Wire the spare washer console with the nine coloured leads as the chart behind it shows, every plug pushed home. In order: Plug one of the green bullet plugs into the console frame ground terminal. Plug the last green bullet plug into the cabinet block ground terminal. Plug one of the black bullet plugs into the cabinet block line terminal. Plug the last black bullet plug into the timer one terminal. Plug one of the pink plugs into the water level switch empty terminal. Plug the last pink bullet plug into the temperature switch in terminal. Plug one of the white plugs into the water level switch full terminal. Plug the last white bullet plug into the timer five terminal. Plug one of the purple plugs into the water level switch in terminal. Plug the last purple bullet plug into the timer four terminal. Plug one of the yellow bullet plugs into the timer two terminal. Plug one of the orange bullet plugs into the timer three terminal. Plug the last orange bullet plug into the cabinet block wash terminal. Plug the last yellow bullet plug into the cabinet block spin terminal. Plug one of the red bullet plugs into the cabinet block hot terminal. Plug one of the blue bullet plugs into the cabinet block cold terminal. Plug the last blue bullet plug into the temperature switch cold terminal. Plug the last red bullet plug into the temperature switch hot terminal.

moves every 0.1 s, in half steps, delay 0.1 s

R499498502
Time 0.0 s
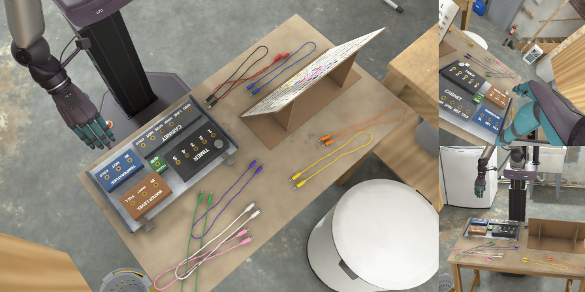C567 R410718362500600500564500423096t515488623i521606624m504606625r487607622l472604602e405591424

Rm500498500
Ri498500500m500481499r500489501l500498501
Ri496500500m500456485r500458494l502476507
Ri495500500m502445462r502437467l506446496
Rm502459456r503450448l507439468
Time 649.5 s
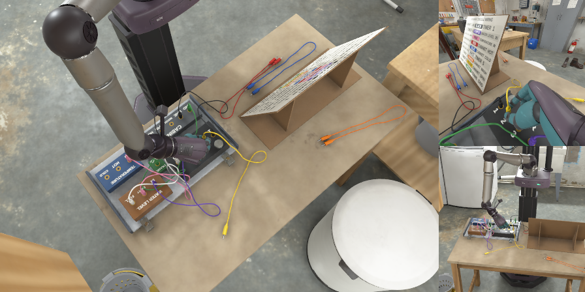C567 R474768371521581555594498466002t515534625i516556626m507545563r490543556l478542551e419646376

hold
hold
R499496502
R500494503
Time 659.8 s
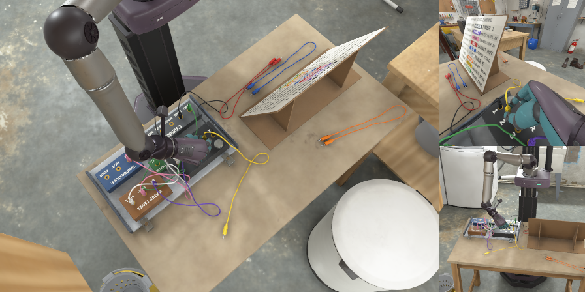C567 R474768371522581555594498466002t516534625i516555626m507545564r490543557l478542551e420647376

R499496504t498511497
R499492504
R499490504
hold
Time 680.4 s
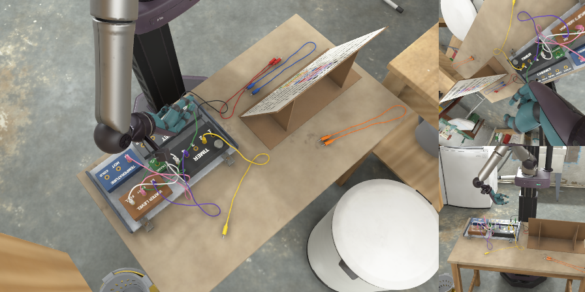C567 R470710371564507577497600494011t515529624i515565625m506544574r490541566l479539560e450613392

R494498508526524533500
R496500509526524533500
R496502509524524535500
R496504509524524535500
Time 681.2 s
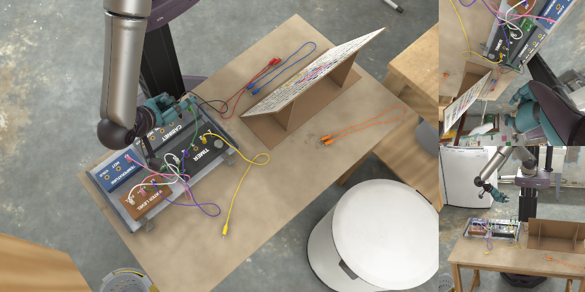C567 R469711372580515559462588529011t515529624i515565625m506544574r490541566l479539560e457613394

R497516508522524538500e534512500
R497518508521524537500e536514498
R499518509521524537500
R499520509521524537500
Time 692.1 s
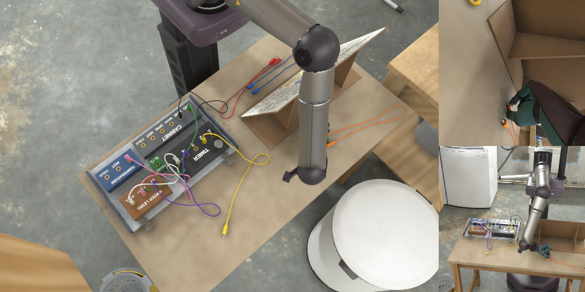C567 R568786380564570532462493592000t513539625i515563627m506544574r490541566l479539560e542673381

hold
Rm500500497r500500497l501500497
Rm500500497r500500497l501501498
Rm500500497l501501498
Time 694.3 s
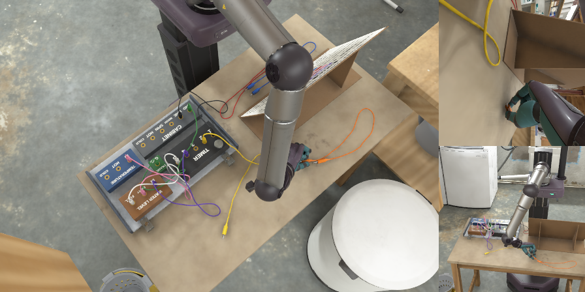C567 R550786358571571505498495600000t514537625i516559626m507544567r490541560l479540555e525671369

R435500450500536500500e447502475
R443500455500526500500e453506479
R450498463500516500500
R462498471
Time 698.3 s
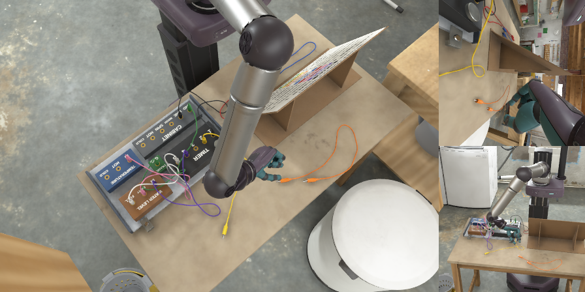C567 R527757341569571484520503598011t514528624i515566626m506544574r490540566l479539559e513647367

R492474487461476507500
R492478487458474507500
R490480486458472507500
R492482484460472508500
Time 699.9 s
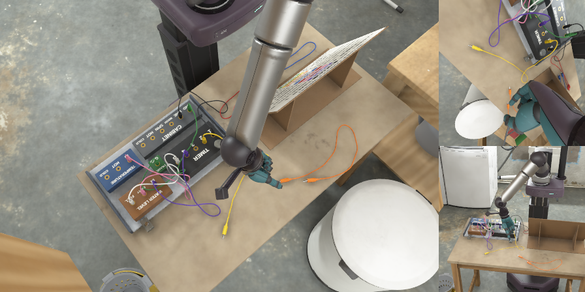C567 R522744328573563473454574549011t514528624i515566626m506544574r490540566l479539559e525624384

R496478478465466515500
R496476478465468515500
R495476479468468514500
R498476479467466516500
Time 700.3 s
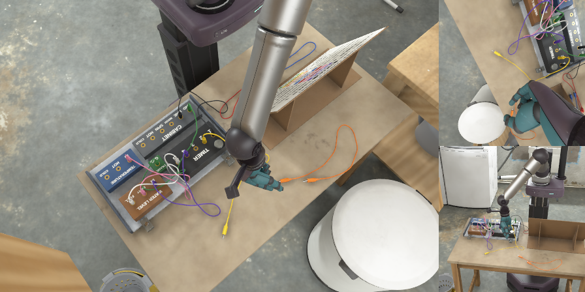C567 R522740324572564474441577524011t514528624i515566626m506544574r490540566l479539559e526620387

R499476480469466517500e507482522
R499476480469466517500e505482521
R501474478469466517500
R501472478467466519500
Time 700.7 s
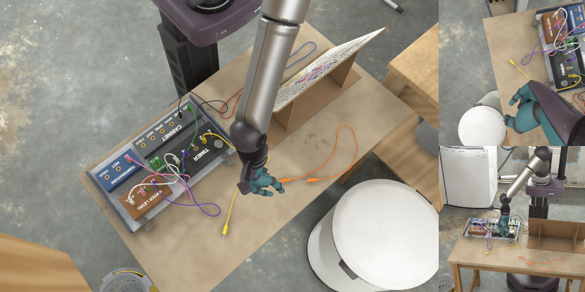C567 R522736320571566477431573497011t514528624i515566626m506544574r490540566l479539559e526617391

R502472480469468520500
R504472481469468520500
R504472481469468520500
R504472481469468523500
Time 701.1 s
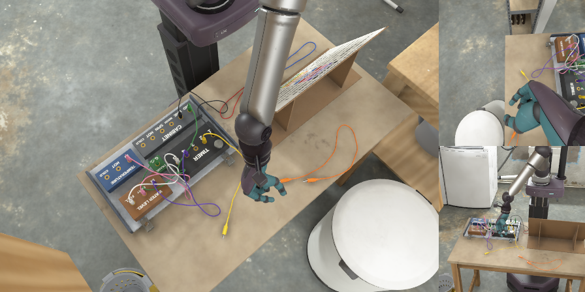C567 R522732317568570478427562470011t514528624i515566626m506544574r490540566l479539559e524613393

R505470482469468523500
R506472485472472522500
R505478489477476518500
R503484492482482515500
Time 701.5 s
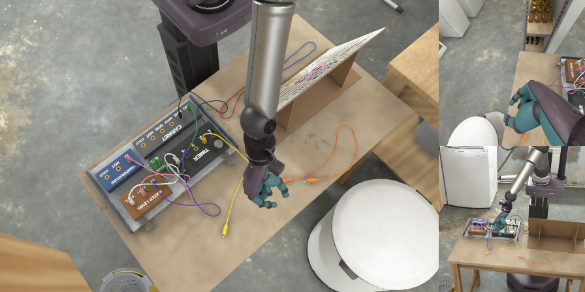C567 R523728313563575478428545448011t514528624i515566626m506544574r490540566l479539559e519608395

R502490494486484512500e389478471
R503484492484482513500e366482465
R506474487477478518500e379488471
R511466484472472522500
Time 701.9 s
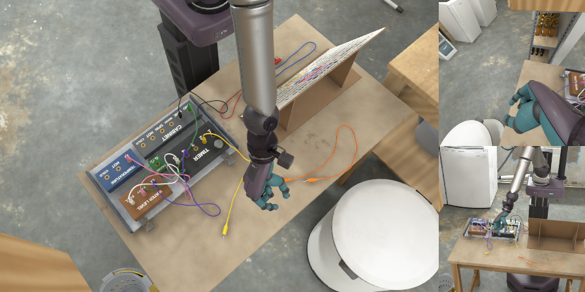C567 R524726312558578477430534437011t514528624i515566626m506544574r490540566l479539559e503604391

R517464483470470525500
R518466485470472525500
R516468487469472527500
R518470488469474527500
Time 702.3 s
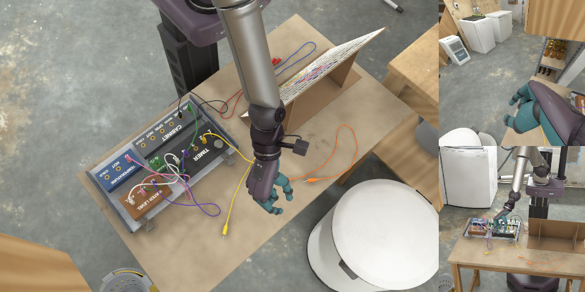C567 R526721309551582473438512422011t514528624i515566626m506544574r490540566l479539559e492603389

R518470488469474530500
R520472492471474531500
R520472492471476531500
R522472493471478531500
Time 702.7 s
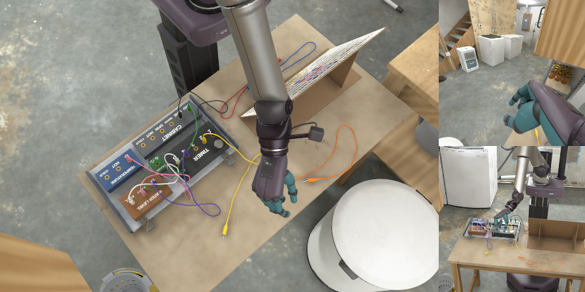C567 R529716307541585465451488413011t514528624i515566626m506544574r490540566l479539559e493603389

R523472494470478533500
R523474494470480535500
R524478497470480535500
R527480500472482537500
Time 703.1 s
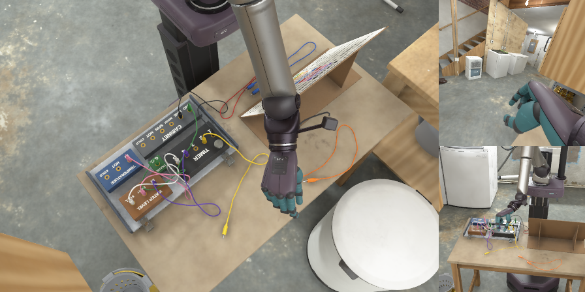C567 R532712305529585455467465412011t514528624i515566626m506544574r490540566l479539559e498603390

R529482501472484537500
R531484505472486539500
R533490506472490539500e548520497
R536498511476492542500
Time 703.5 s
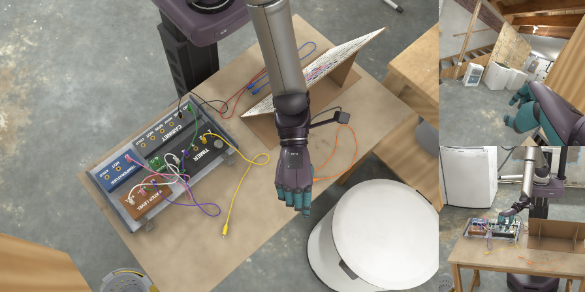C567 R537709304515581444485446417011t514528624i515566626m506544574r490540566l479539559e505605391

R538506515479494544500
R542518520482496546500
R545530527488500548500
R545548534497504547500
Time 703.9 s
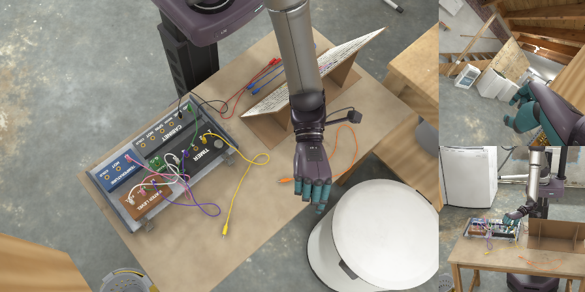C567 R543710306497576435504435424011t514528624i515566626m506544574r490540566l479539559e514609391

R545564544507506546500
R542580551515508545500
R539590556523508541500
R534596563530508538500
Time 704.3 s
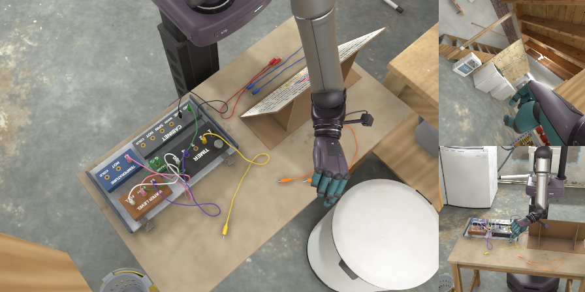C567 R550721313475574438518441421011t514528624i515566626m506544574r490540566l479539559e527617392

R529598567535508534500
R525598569539508532500
R519598570541506529500
R516582560536504522500
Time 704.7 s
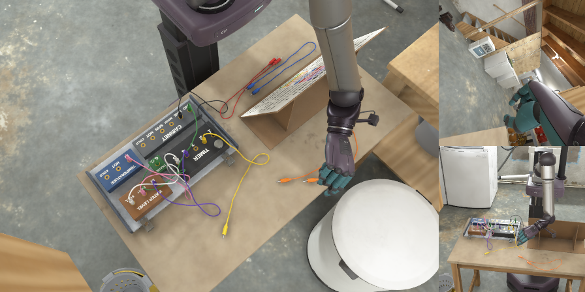C567 R554738325456578455524462411011t514528624i515566626m506544574r490540566l479539559e536625392

R507552539522502513500
R502522518511502505500
hold
hold
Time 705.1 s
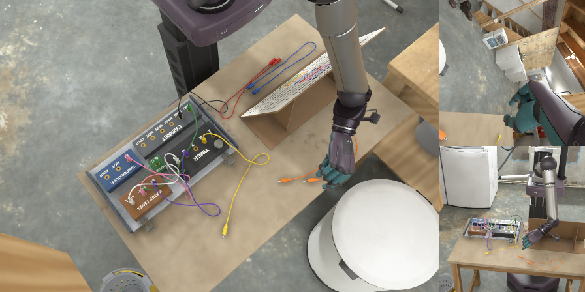C567 R556747332449579466525476406011t514528624i515566626m506544574r490540566l479539559e539630391

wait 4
R496498499
hold
hold
hold
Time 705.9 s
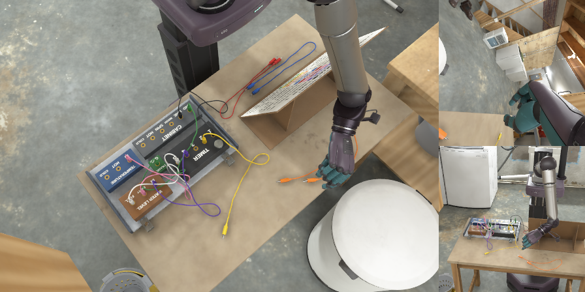C567 R556747332449580466525476406011t514528624i515566626m506544574r490540566l479539559e538630391

R501526520514502508500
R504552539528504515500
R506572551536504518500
R506574551533504516500
R503576544523504509500
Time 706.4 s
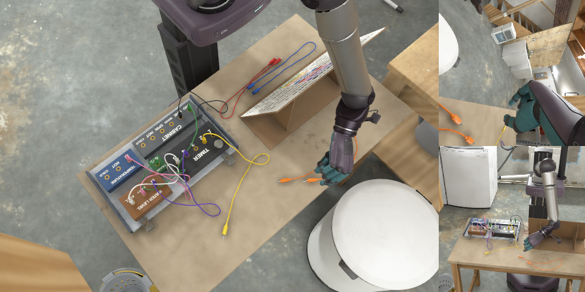C567 R556754337444579477525489404011t514528624i515566626m506544574r490540566l479539559e539634389

R502578536
R499570522504500501500
R496556512
R498532503
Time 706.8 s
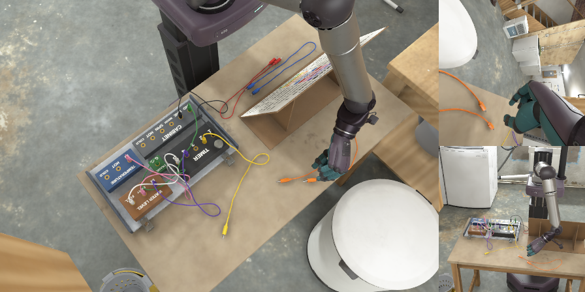C567 R557767344440579486523500403011t514528624i515566626m506544574r490540566l479539559e542644387

R497514500500500500500
hold
R497500500
hold
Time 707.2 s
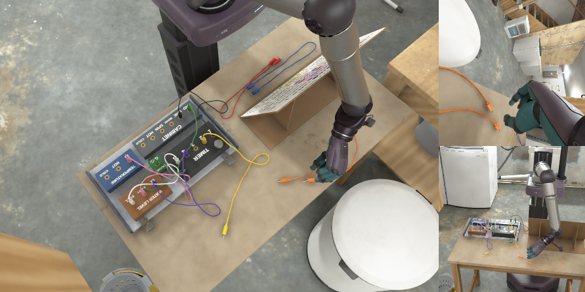C567 R557771344440579486523500403011t514528624i515566626m506544574r490540566l479539559e543648387

hold
R501510496496506509500
R504522491492510519500
R507532490488514528500
R505534489488516531500
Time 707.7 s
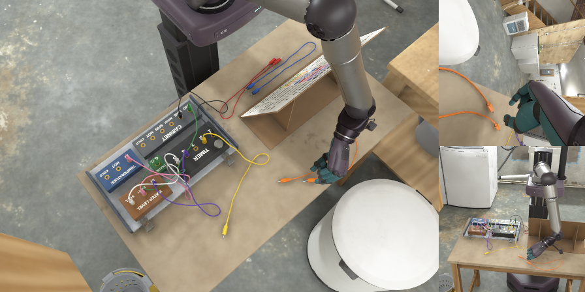C567 R557773343434574486520499402011t514528624i515566626m506544574r490540566l479539559e545651387

R505536493487516532500
R501536496488516531500
R500536500492512521500
R497534500
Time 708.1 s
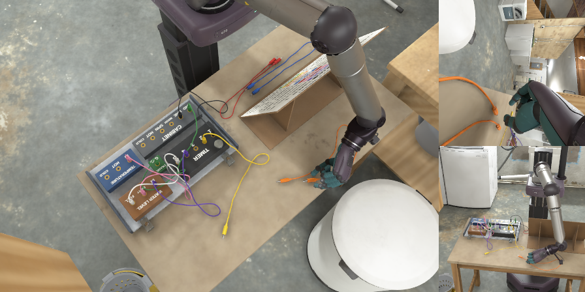C567 R558779342421560488511495401011t514528624i515566626m506544574r490540566l479539559e550668390

R497526500
R497520500
hold
hold
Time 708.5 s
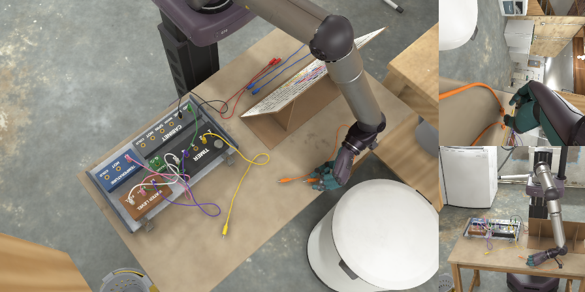C567 R558783342419557489509494401011t514528624i515566626m506544574r490540566l479539559e551677392

hold
hold
R497502500500496500500
R499504502499494502500
R499510502
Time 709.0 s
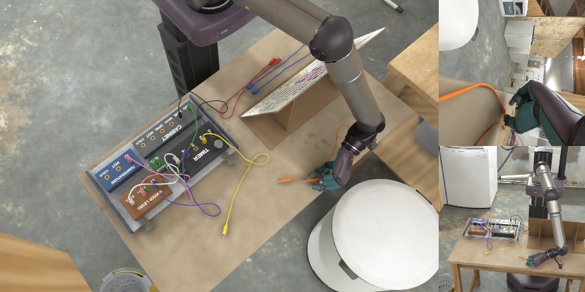C567 R558784342419557488510494401011t514528624i515566626m506544574r490540566l479539559e551678392

R499514502500496500500
R498514503
R495510507
R495508507
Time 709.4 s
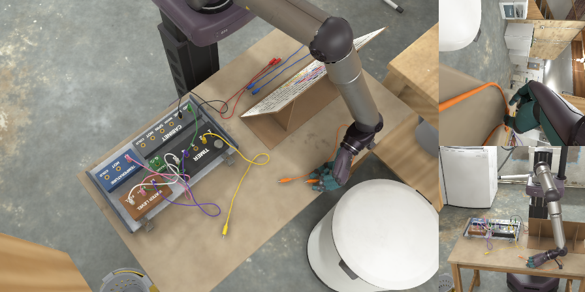C567 R558786342419557486513494401011t514529624i515566626m506544574r490540566l479539559e551679393

R495510507i500499500
Rt502499501
hold
Rt504503501i501493500
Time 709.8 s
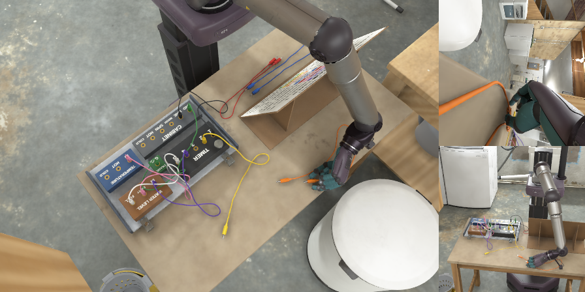C567 R558787343419557486513494401010t512530624i515566626m506544574r490540566l479539559e552680393

Rt503504501
Rt503505500i501491499
Rt503507500i501489499
Rt503507500i502489499
Rt503506500i502488499
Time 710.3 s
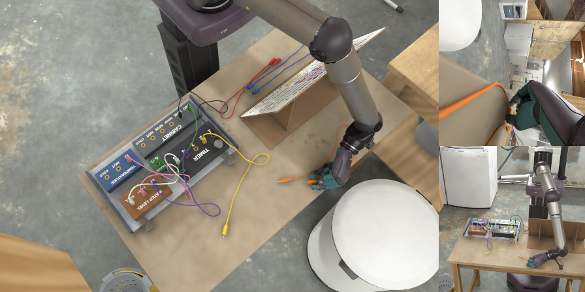C567 R558786343419557486513494401005t512534625i515564627m506544574r490540566l479539559e552680393

Rt503507500i502488498
Rt503504499
Rt503508497i502485496m500500499r500500499l500500499
Rt504510496i503483495m500500497r500500497l501500497
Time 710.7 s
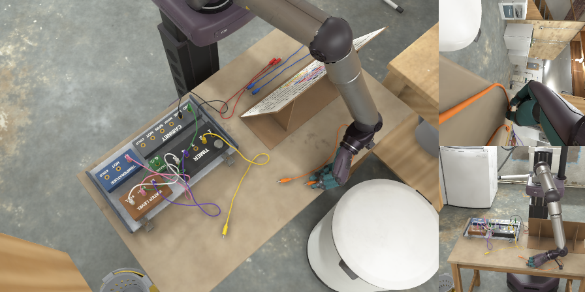C567 R558786342419557486513493401000t512538625i515561628m506544574r490540566l479539559e552680393

hold
Rt503511497i503482495m500500497r500500497l501501497
Rm500500497r500500497l501501498
hold
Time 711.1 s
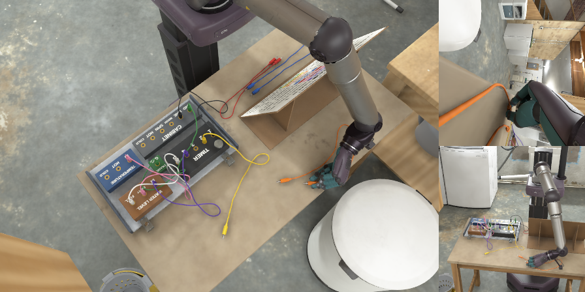C567 R558786342419557486513493401000t513539624i515560628m506544571r490540563l479539556e552680393

Rm500500497r500500497l500500498
hold
Rm500500497r500501497l500500498
Rt504516495i504478493m500500497l500501498
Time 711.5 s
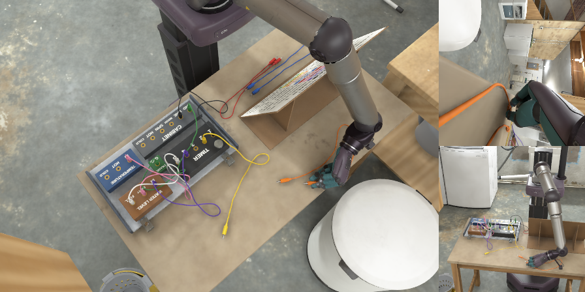C567 R558786342419557486513493401000t513538625i515559627m506544567r490540559l479540554e552680393

Rt504518494i504476492m500500497
R498496503t504519493i504475491m500501498r499501499
R500478500m500501498r499501499l500501499
R509460487503500495500
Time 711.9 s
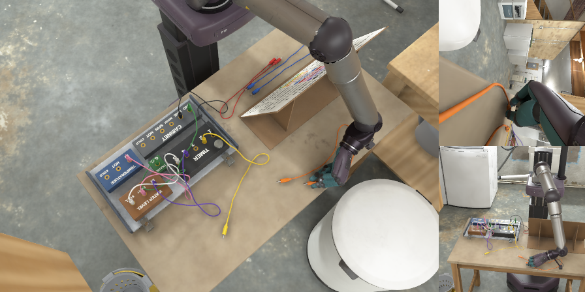C567 R558786342419557486513493401000t513539625i517559628m506544564r490541557l479541552e552680393

R517448465505498489500
R530444440508496479500t506514496i498483494r500501499
R539452420512492469500t507509498i497487496
R540446418516490460500t508510498m500500501r500501500
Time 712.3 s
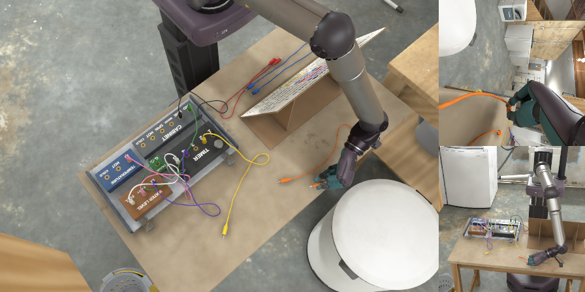C567 R561779338422561486513495401000t510538625i519557627m506545563r490542557l478542551e550672390

R531426431517488455500t507512496i501487496l500500501
R514406456519486455500t504516495
R496394478521484456500t501518494i502486496
R475398494522482459500t500513496i502488497l501500500
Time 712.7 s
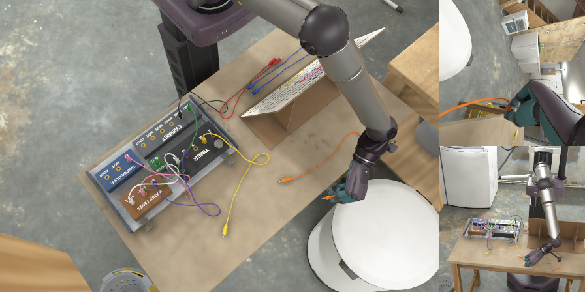C567 R567769326440579489519501402000t517536626i516557627m506545563r490543557l478542552e541656382

R452408503522482459500t500514496i502486496
R430426509523482460500t500515495i502485495
R412444511525480461500t500518494i503484495
R400464513526478462500i503483494m500500499l500500499
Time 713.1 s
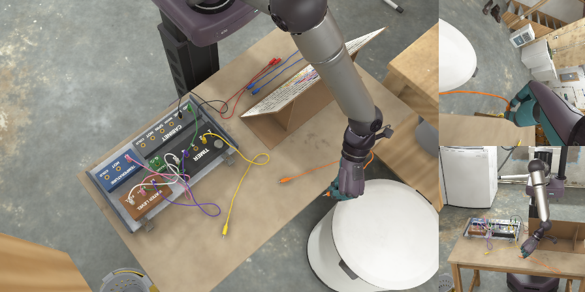C567 R562754325461592494531507405000t516536626i516557627m506545563r490543557l478542552e524632378

R395478514526478462500t501521493i503483494r500501499
R392486515528476463500t501522492i503482494
R391490516528476463500
R388492517529474466500t502523492i502483494
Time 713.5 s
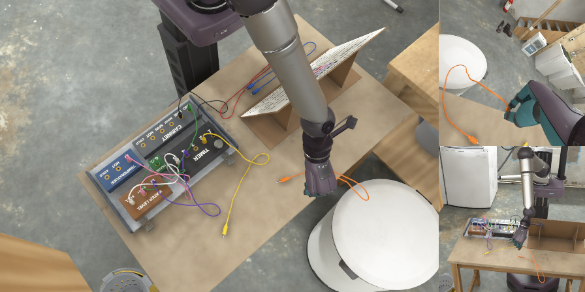C567 R547749328482598505545513411001t515534626i517555626m506545563r490543556l478542551e503620376

R387494518526474467500
R386492520526472467500
R383494528527472468500t506523492
R377496536528468471500e443512487
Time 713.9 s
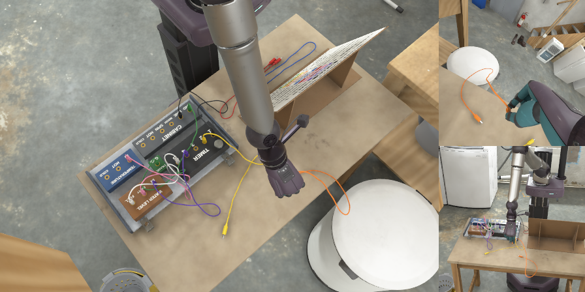C567 R529748331499598518561515422000t512535626i516555626m506545563r490543556l478542551e491615377

R375498546528468471500e434520483
R373498555525468471500e425526482
R372500567524468473500
R375502574523468474500
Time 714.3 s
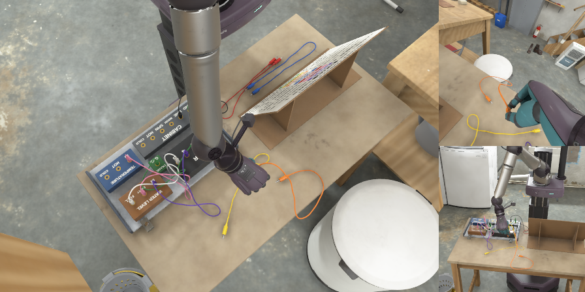C567 R509747338511594534576514437000t512535626i516555626m506545563r490543556l478542551e480617375

R376502576521470478500
R376504579517472480500
R376506579513474482500t507523492i503484495
R382518578511476484500e433544492
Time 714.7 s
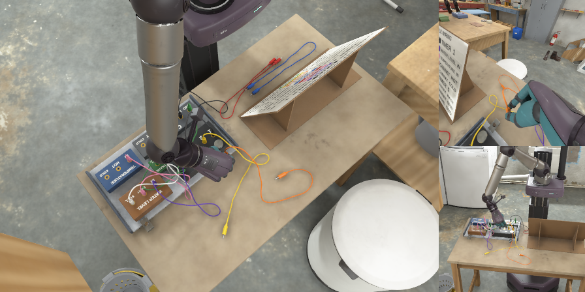C567 R488747351516587546587509452000t512535626i516555626m506545563r490543556l478542551e466622374

R391536572510480485500e436558487
R413558558508484489500e442572481
R440574541506488492500t504520493i500485495e452580478
R468576524t504516495i499488496e466576479
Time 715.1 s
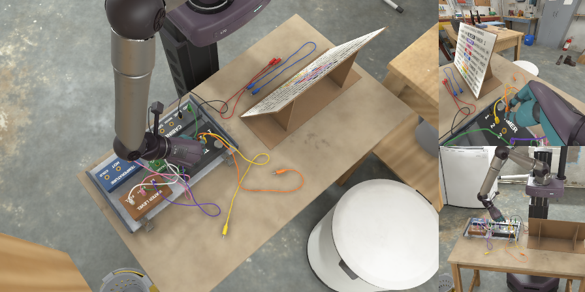C567 R470752363518583553593503464000t514535626i518556627m506545563r490543556l478542551e455630372

R486568512t504514496i500490497e479564481
R497550505t503514496m500500501r500499501l500500501e489544488
Rt502515495e496524492
R500510503498500499500t501515495
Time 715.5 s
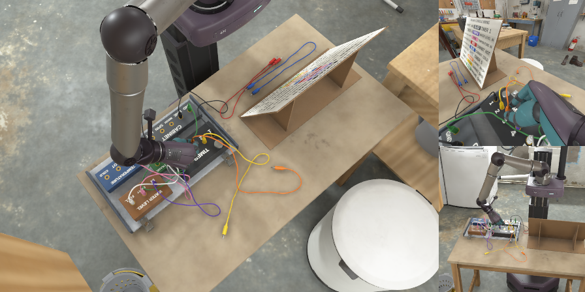C567 R466763366518581555594502467001t516535626i516556627m506545563r490543556l478542551e450642369

hold
hold
hold
hold
